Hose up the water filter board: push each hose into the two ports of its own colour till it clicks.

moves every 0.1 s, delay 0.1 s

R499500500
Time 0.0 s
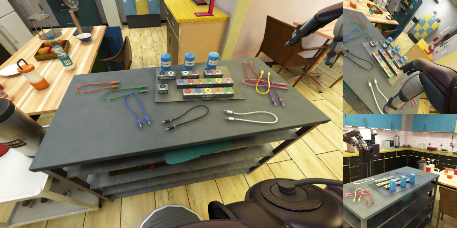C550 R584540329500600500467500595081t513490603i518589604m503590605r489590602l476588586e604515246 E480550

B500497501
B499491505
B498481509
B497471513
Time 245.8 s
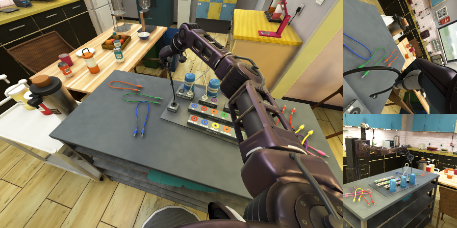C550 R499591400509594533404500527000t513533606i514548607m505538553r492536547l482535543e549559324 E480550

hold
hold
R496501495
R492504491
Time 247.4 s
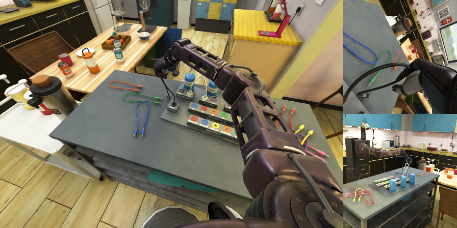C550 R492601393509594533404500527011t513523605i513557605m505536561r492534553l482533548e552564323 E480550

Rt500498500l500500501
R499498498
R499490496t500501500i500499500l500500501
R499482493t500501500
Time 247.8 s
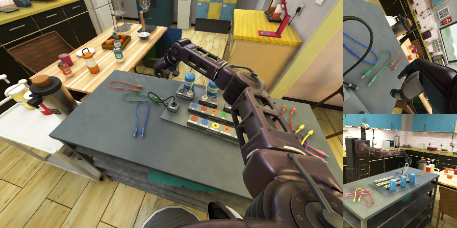C550 R492601393509594533404500527017t513518604i512560605m505536562r492533555l482533548e552564323 E480550

R499478491
R498477490l501500501
R498477491
R498479492
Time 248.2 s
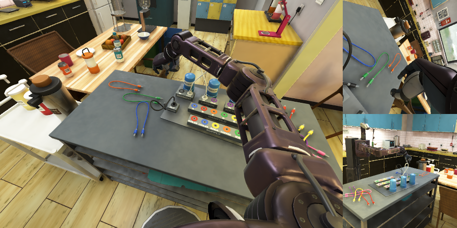C550 R492592390509594533404500527016t513519604i512560605m505536562r492533555l482533549e554560323 E480550

R499487494
R499495496
hold
R499499499
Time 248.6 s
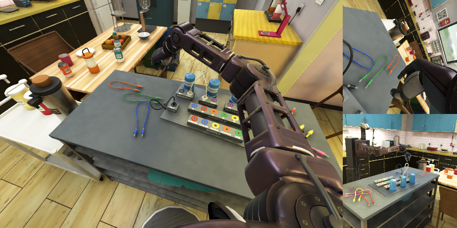C550 R492587388509594533404500527016t513519604i512560605m505536562r492533555l482533550e555558323 E480550

hold
B501501500
B505507501
B512516503
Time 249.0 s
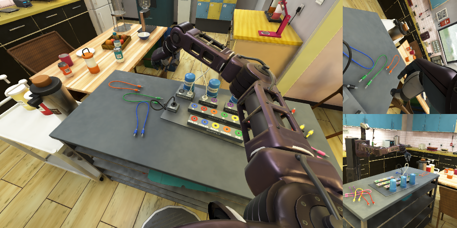C550 R491587389509594533404499527016t513519604i512560605m505536562r492533555l482533550e554558323 E480550

B520525505
B527534507
B532541508
B536546509
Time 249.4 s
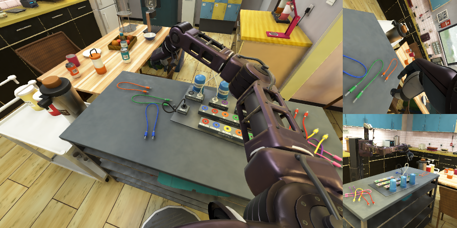C550 R491587388509594533404500527016t513519604i512560605m505536562r492533555l482533550e554558323 E480550

B538549510
B540551510
B539549509
B537547509
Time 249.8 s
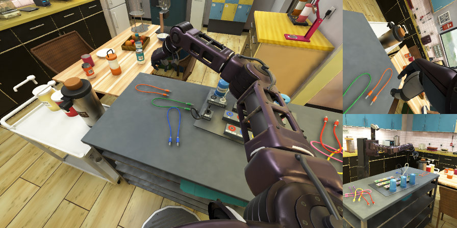C550 R491587388509594533404500527016t513519604i512560605m505536562r492533555l482533550e559558321 E480550

B533542508
B527534507
B520526505
B514518504
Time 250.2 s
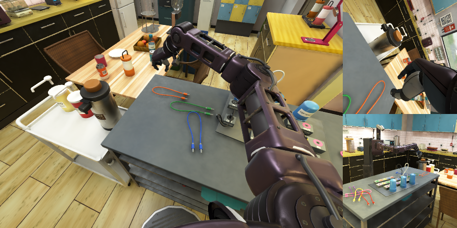C550 R492587388509594533404500527016t513519604i512560605m505536562r492533555l482533550e559558321 E480550

B507508502
B505505501
B509510502
B518520505
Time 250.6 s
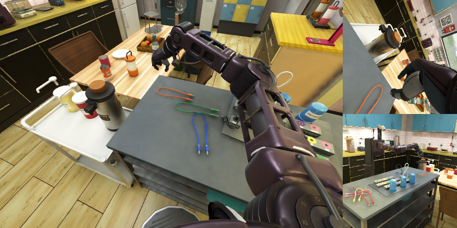C550 R491587389509594533404499527016t513519604i512560605m505536562r492533555l482533550e554558323 E480550

B526529507
B533536509
B538542510
B541546511
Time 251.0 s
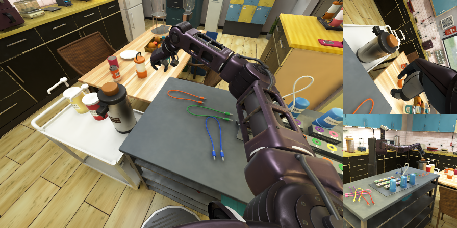C550 R491587388509594533404500527016t513519604i512560605m505536562r492533555l482533550e558558321 E480550

B542547511
B542546511
B541545511
B538542510
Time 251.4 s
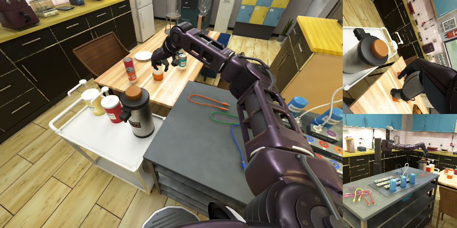C550 R492587388509594533404500527016t513519604i512560605m505536562r492533555l482533550e555558323 E480550

B532535508
B526528507
B518520505
B510511503
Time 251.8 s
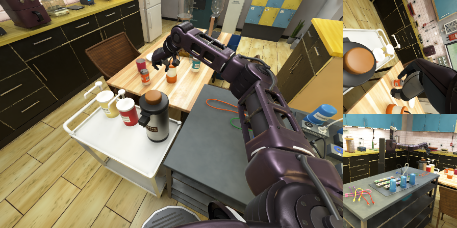C550 R492587388509594533404500527016t513519604i512560605m505536562r492533555l482533550e558558321 E480550

hold
hold
hold
hold
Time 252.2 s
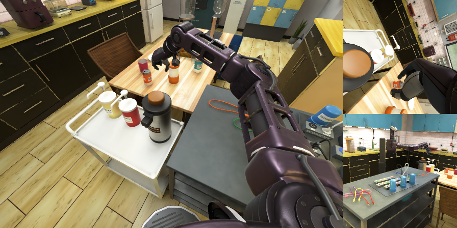C550 R492587388509594533404500527016t513519604i512560605m505536562r492533555l482533550e555558323 E480550

hold
hold
hold
hold
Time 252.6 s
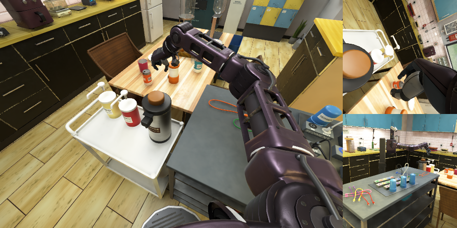C550 R491587388509594533404500527016t513519604i512560605m505536562r492533555l482533550e555558323 E480550

E494499
E474494
E443487
E409480
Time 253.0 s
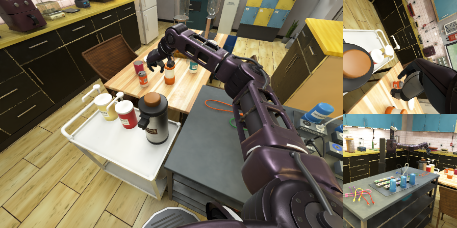C549 R482588387507594533402500522016t513519604i512560605m505536562r492533555l482533550e550559325 E477549

E381474
E364470
E361470
E372472
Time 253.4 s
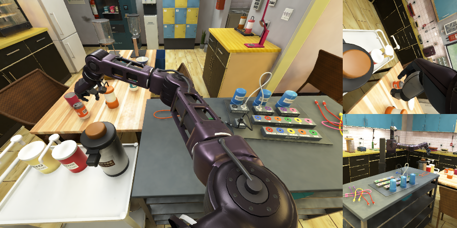C542 R399590350488594532407500464016t513519604i512560605m505536562r492533555l482533550e489561335 E444542

R500499498 E397477
E431485
hold
hold
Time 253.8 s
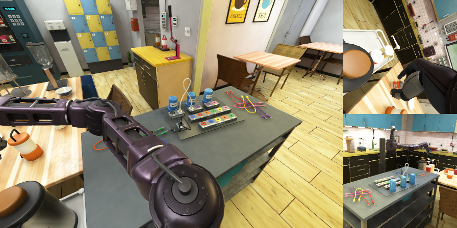C537 R363592307477594526424500434016t513519604i512560605m505536562r492533555l482533550e453563324 E424537

hold
hold
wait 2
R502500499500501500500
R508502504499505500500
